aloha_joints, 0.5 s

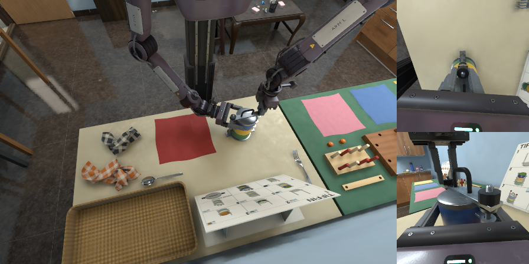R joints -6 13 -50 63 -9 40 -3, 329 105 119, 52 85 0, 85 -52 0, 95. L joints 83 41 -128 113 -51 -21 -122, 333 177 170, 0 0 -100, 99 -15 0, 24. Torso joints 944. Base. Camera 762 -223 844, -49 13 -86, 24 97 1
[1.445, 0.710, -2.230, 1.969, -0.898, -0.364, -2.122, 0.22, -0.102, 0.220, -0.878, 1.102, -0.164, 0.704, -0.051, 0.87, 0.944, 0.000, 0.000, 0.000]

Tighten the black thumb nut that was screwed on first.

[1.438, 0.708, -2.221, 1.963, -0.908, -0.360, -2.529, 0.00, -0.097, 0.219, -0.880, 1.095, -0.168, 0.709, -0.049, 0.82, 0.945, 0.000, 0.000, 0.000]
